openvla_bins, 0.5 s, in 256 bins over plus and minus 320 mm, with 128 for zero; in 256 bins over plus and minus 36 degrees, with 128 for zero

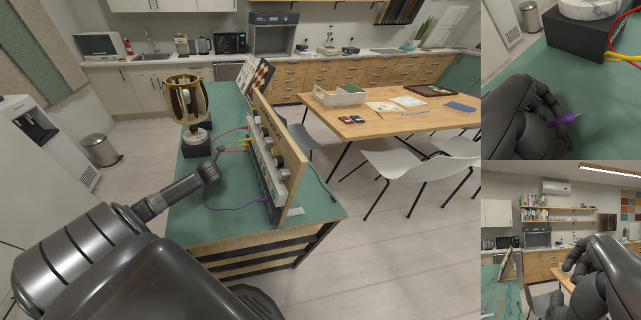R 497 78 144, -43 -17 89, 44 -90 4, 15, tips 17 25 107, 17 68 108, 6 43 75, -10 40 66, -22 39 60. L -134 65 772, 29 35 89, 86 30 -40, 0, tips 18 -35 106, 19 -56 108, 6 -44 63, -10 -41 56, -22 -42 51. Base. Head 35 44. Camera 609, 0 -72 -69

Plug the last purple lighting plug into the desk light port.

128 128 128 128 128 128 41 128 128 128 128 128 128 128 128 128 128 128 128 128 128 128 149 116 99 105 187 161 1 127 131 130 127 125 130 128 128 128 128 127 127 128 128 128 128 128 128 128 128
